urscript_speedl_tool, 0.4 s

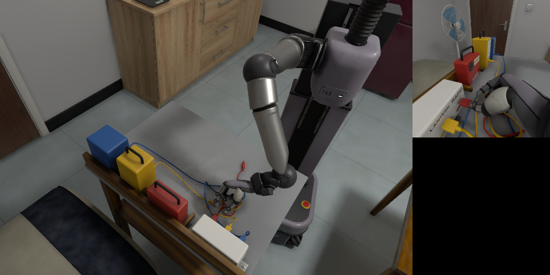R 95 724 398, -48 67 -57, -76 0 65, 7, tips 12 25 105, 13 54 105, 5 36 63, -8 34 56. Base. Camera 788, 5 73 68, 100 -7 0

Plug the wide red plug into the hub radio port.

speedl(in_tool([-0.030, -0.002, 0.036, 0.00, -0.01, 0.03]), a=5)
rq_move(230)
set_thumb([0.000, 0.000, 0.000])
set_index([0.000, 0.000, 0.000])
set_middle([0.000, 0.000, 0.000])
set_ring([0.000, 0.000, 0.000])
set_base([0.000, 0.000, 0.000])
